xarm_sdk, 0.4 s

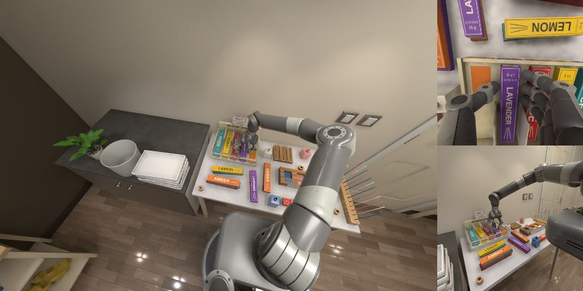R 640 130 108, -7 9 -99, 0 100 9, 43, tips 0 -34 176, 30 32 178, 0 32 178, -30 32 178. Base. Camera 13 173 950, 59 14 -79, 22 -97 0
arm.set_servo_cartesian([639.9, 130.3, 108.1, 175.0, -3.8, -179.4])
arm.set_gripper_position(241)
arm.move_thumb(0.0, -34.3, 175.8)
arm.move_index(30.3, 32.0, 178.0)
arm.move_middle(0.0, 32.1, 178.3)
arm.move_ring(-30.3, 32.2, 178.3)
base.move(0.0, 0.0, 0.0)

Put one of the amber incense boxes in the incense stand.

arm.set_servo_cartesian([638.4, 130.4, 112.0, 175.0, -3.8, -179.7])
arm.set_gripper_position(249)
arm.move_thumb(0.0, -35.1, 175.8)
arm.move_index(30.3, 32.6, 178.0)
arm.move_middle(0.0, 32.7, 178.3)
arm.move_ring(-30.3, 32.7, 178.3)
